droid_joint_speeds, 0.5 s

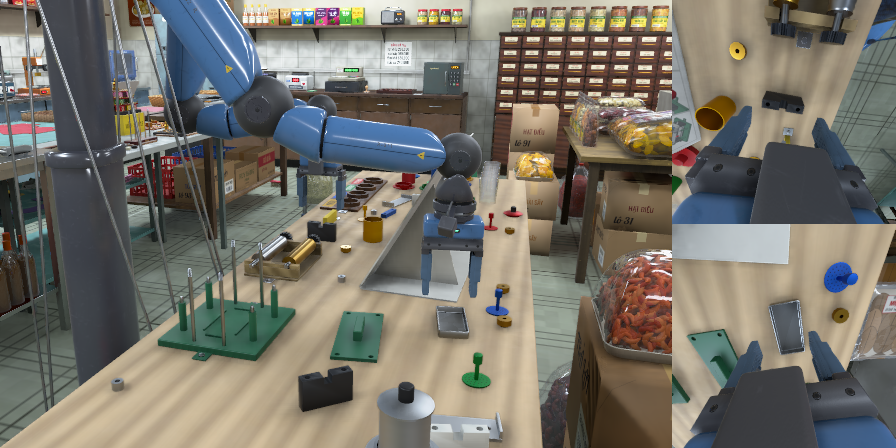R joints 4 27 56 0 -83 -88, 587 -247 890, 0 0 -100, 100 -9 0, 68. L joints 2 -14 112 0 -98 -111, 347 224 915, 0 0 -100, -95 32 0, 88. Torso joints 829. Base. Camera 416 -1187 1273, -2 96 -28, 100 2 1

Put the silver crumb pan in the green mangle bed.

[0.02, 0.19, -0.62, 0.01, 0.44, -0.01, 0.28, -0.02, 0.01, -0.26, -0.01, 0.24, 0.01, 0.06, 0.000, 0.000, 0.000, 0.000]
